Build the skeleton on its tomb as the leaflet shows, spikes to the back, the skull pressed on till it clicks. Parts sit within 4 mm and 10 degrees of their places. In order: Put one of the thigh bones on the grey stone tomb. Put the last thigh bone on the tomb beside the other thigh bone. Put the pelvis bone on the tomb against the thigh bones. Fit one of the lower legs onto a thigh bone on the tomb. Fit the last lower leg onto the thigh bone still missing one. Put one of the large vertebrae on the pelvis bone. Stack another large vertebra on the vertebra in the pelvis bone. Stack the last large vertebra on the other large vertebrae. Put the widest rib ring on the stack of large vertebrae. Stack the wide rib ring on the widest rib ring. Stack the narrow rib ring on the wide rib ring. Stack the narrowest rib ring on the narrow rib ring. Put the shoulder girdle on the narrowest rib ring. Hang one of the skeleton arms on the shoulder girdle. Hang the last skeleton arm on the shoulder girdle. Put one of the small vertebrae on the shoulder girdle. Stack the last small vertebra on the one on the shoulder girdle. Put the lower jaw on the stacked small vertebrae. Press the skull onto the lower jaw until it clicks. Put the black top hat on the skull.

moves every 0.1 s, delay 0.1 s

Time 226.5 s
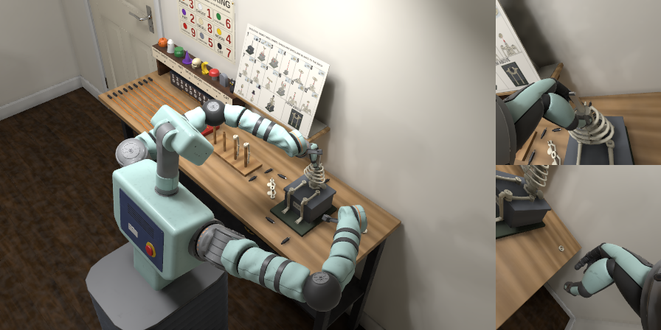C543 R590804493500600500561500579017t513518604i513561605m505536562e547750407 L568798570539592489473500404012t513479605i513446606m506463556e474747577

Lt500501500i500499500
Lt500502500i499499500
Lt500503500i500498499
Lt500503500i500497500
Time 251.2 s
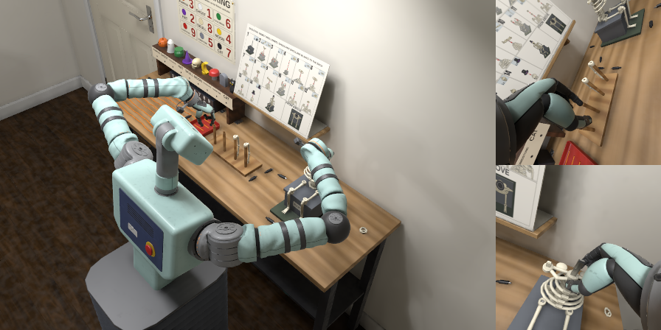C543 R568795569482592534585497553012t512521604i513556606m505538554e564763467 L463804634500600500401500488014t512479604i513442606m505464562e373749603

hold
R501494498m500500505 L505499498499501500500t501501500i500499500
R502487496m500500505 L515499496497504500500
R506484490499499499500 L525500495494508500500t500501500e524510515
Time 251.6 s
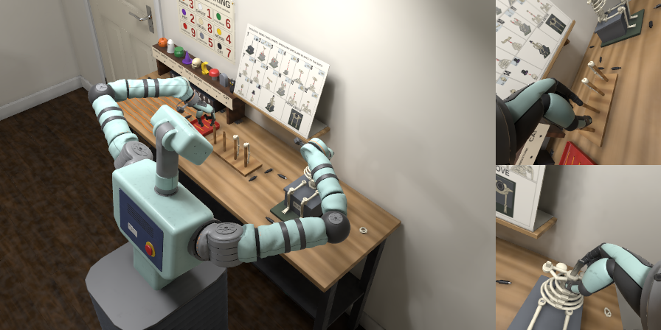C543 R569793568482592534585497553014t512521604i513558605m505537559e564762466 L464804634500600498401500489014t513479604i513442606m505464562e376751605

R512485480497497498500 L533501494491511499500
R516489472496496498500m500500501 L537501493490512500500
R517494466496496498500 L537501493490513501500
R516498460495495497500 L537500492489514501500
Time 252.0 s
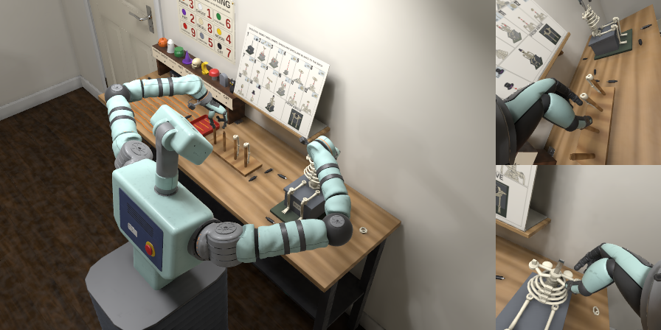C543 R574789559483594529582497557014t512521604i513559605m505537562e565759456 L479805632498599484400499507015t513480604i513441606m505464562e393758613

R514503454494494496500 L537501492489514501500
R513507451494493496500 L537501493490513501500
R512510449493493496500 L537501493491512502500e561520500
R511512449493493496500 L533501493492511502500e559520495
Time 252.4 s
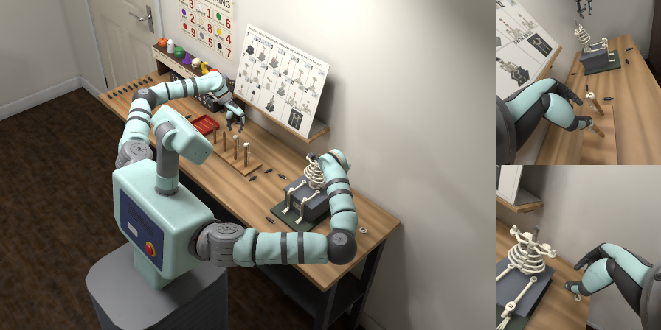C543 R580790541486597521577497564014t512521604i513559605m505537562e564758443 L494806629492595470403500526015t513480604i513441606m505464562e411764616

R510513449493492496500 L526501494494508502500e550515491
R509513449493492495500 L516500496497504502500e535509492
R508512449494493495500 L505499497
R507512450494494495500
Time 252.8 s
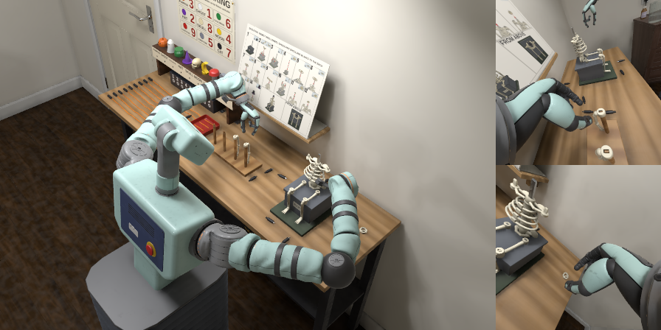C543 R585797519492599509569499572014t512521604i513559605m505537562e558756424 L506807626484591462407500538015t513480604i513441606m505464562e431770613

R507512453494494495500
R507511460496495497500 L499499500
R505508471497497498500
R503504482
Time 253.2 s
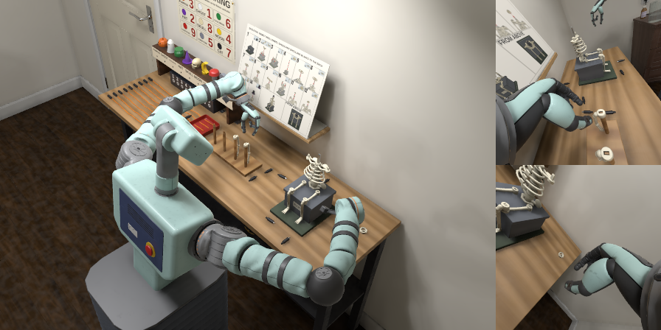C543 R589803498499600502563499578014t512521604i513559605m505537562e549750410 L506807626484591462407500538015t513480604i513441606m505464562e432770613

hold
hold
hold
hold
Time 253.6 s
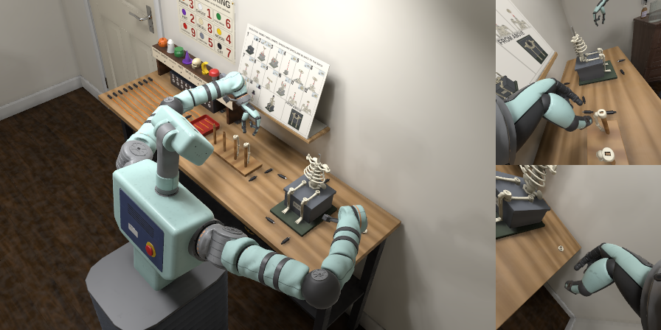C543 R590804493500600500562500579014t512521604i513559605m505537562e547748407 L506807626484591462407500538015t513480604i513441606m505464562e432770613

hold
R498499500 L497499499
hold
L498498500
hold
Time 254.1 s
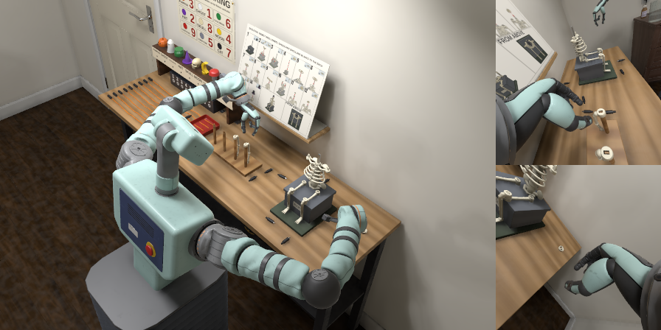C543 R590804493500600500562500579014t512521604i513559605m505537562e547748407 L506807626484591462407500537015t513480604i513441606m505464562e431770613

hold
hold
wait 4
L496503492
L494508486e488513502
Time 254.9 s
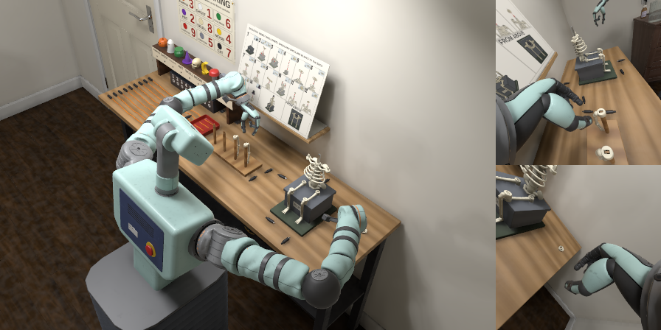C543 R590804493499600500562500579014t512521604i513559605m505537562e547748407 L505807626484591462407500538015t513480604i513441606m505464562e431770613

L493510485e488518501
L493512486e489518500
L495512490
L497511495
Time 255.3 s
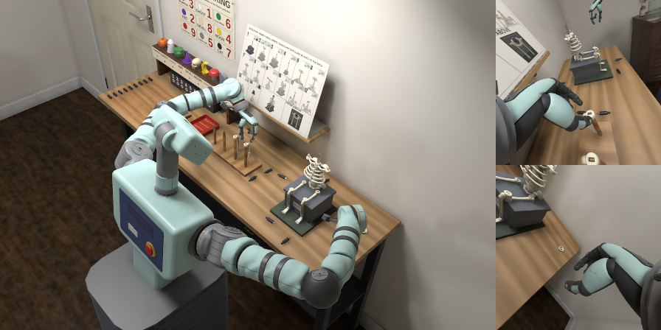C543 R590804493500600500562500579014t512521604i513559605m505537562e547748407 L503812620485591463407500537015t513480604i513441606m505464562e425777614

L498508498
L499506500
L499504500
hold
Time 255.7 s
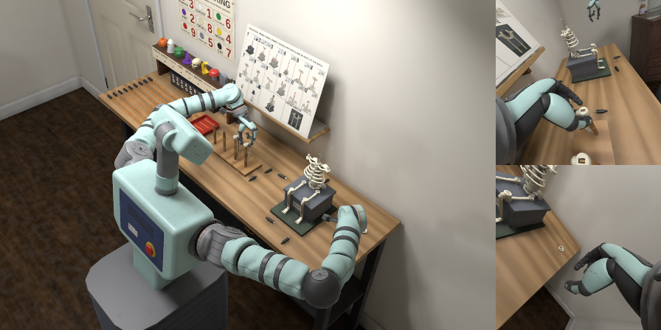C543 R590804493499600500562500579014t512521604i513559605m505537562e547748407 L503816619485591462407500538015t513480604i513441606m505464562e424779614

hold
Lt500497500i500503500
Lt500495500i500506500
hold
Lt500496500i500506500
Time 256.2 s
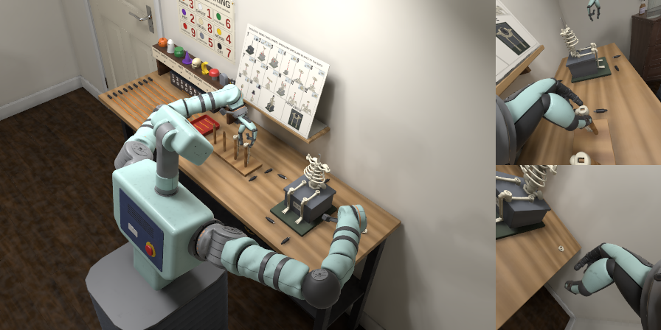C543 R590804493499600500562500579014t512521604i513559605m505537562e547748407 L503817619484591462407500538012t513478604i513444606m505464562e424780614

Lt500496500i500506500
Lt500496500i501506500
Lt500499500i500503499
Lt500495498i501507497m500500498
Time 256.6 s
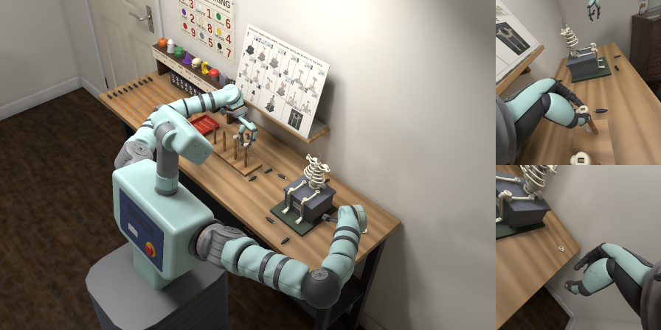C543 R590804493499600500562500579014t512521604i513559605m505537562e547748407 L503817619484591462407500538006t513475605i513449606m505464562e424780614

Lt501493498i501507497m500500497
Lt501491498i502508498
Li501508498m500500497
Lm500500497
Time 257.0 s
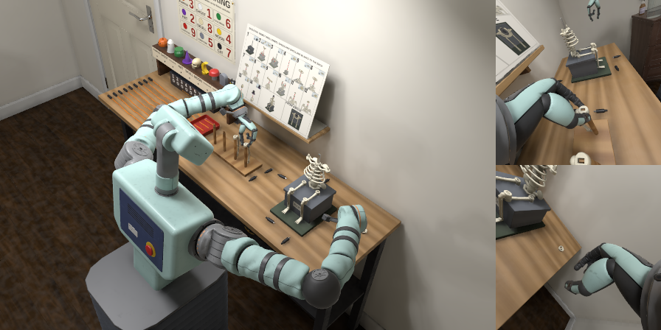C543 R590804493499600500562500579014t512521604i513559605m505537562e547748407 L503817619484591462407500538005t513474604i513450605m505463560e424780614

Lt501493498
L499497499
L499490499500499500500m500500497
L499482500500497500500
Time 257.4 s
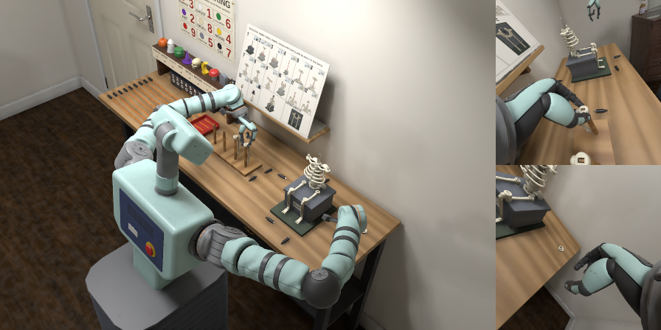C543 R590804493499600500562500579014t512521604i513559605m505537562e547748407 L503817619484591462407500538005t513474605i513450606m505463557e424780614

L503479504500493499500
L507479506500490499500
L511482501500488500500
L514486494500488500500
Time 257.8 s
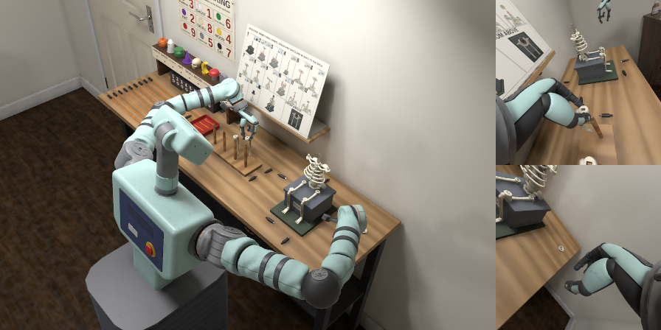C543 R590804493500600500562500579014t512521604i513559605m505537562e547748407 L505809621489591461404500528005t513474605i513450606m505463555e423776614

L517488489500486500500
L519489486500484500500
L519489484500483500500
L518490483500482500500
